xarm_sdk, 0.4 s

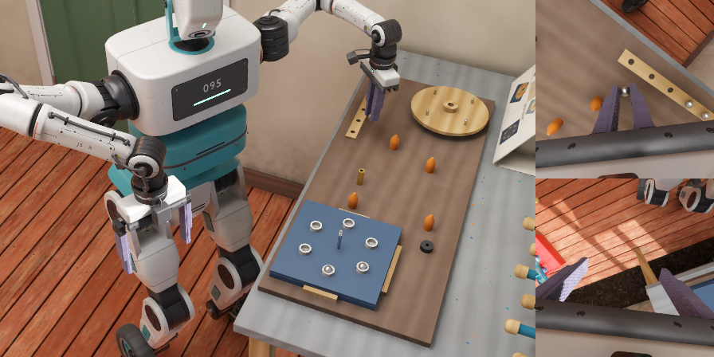R 350 -280 181, 0 0 -100, 0 100 0, 128. L 200 495 95, -1 0 -100, -96 27 1, 18. Base. Camera 1240 -733 1312, -56 47 -68, 61 79 4
right.set_servo_cartesian([349.7, -279.9, 180.7, 180.0, 0.0, -180.0])
right.set_gripper_position(850)
left.set_servo_cartesian([200.4, 494.7, 95.0, 179.6, -0.2, -105.9])
left.set_gripper_position(121)
base.move(0.0, 0.0, 0.0)

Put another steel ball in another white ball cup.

right.set_servo_cartesian([349.6, -280.2, 180.4, 180.0, 0.0, -180.0])
left.set_servo_cartesian([274.4, 423.6, 100.5, 179.9, -0.4, -105.9])
left.set_gripper_position(68)
base.move(-0.1, 0.0, 0.0)
